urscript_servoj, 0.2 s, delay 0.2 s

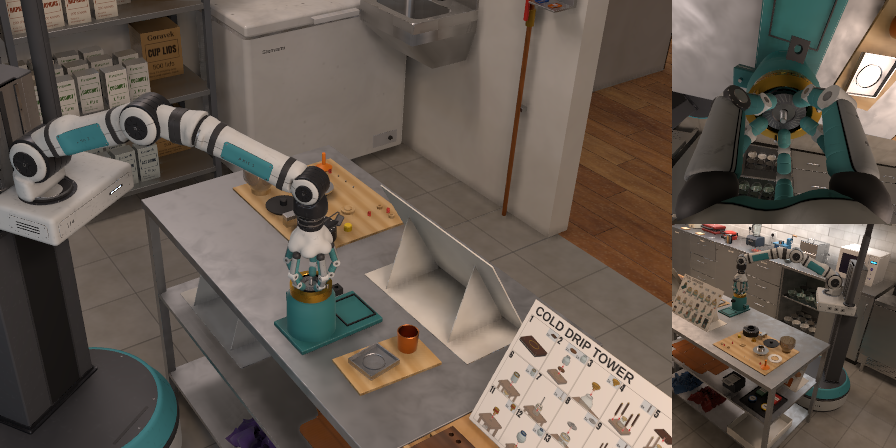R joints -4 58 50 0 72 75, 778 48 940, 0 0 -100, 32 -95 0, 42, tips 0 -28 146, 29 -10 146, 18 24 147, -17 24 146, -28 -9 147. Torso joints 662. Base. Camera 1499 -1420 2146, -34 77 -54, 91 41 1
servoj([-0.0662, 1.0165, 0.8688, 0.0000, 1.2555, 1.3066])
rq_move(187)
set_thumb([0.000, -0.028, 0.146])
set_index([0.029, -0.010, 0.146])
set_middle([0.018, 0.024, 0.147])
set_ring([-0.017, 0.024, 0.146])
set_little([-0.028, -0.009, 0.147])
set_torso([0.662])
set_base([0.000, 0.000, 0.0000])

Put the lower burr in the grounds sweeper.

rq_move(166)
set_thumb([0.000, -0.036, 0.146])
set_index([0.034, -0.011, 0.146])
set_middle([0.021, 0.029, 0.146])
set_ring([-0.021, 0.028, 0.146])
set_little([-0.034, -0.011, 0.147])
